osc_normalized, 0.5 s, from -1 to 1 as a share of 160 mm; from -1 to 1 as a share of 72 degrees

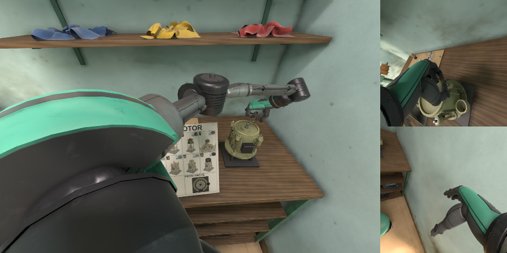R 259 -376 481, 0 0 -100, 99 14 0, 96, tips 15 -12 123, 21 106 124, 4 106 125, -13 107 122, -28 104 102. L 591 350 197, -1 3 -100, 17 -98 -3, 5, tips 18 -32 107, 18 -62 108, 6 -43 73, -10 -40 65, -21 -39 59. Base. Head 57 39. Camera 50 72 587, 42 65 -63, 84 -55 -1

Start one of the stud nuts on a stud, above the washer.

[0.000, 0.000, 0.000, 0.000, 0.000, 0.000, -1.00, 0.000, 0.000, 0.000, 0.000, 0.000, 0.000, 0.000, 0.000, 0.000, 0.000, 0.000, 0.000, 0.000, 0.000, 0.000, -0.017, 0.043, 0.031, 0.000, 0.000, -0.021, 0.91, 0.000, -0.010, 0.001, 0.000, 0.000, 0.000, 0.000, 0.000, 0.000, 0.000, 0.000, 0.000, 0.000, 0.000, 0.000, 0.000, 0.000, 0.000, 0.000, 0.000]
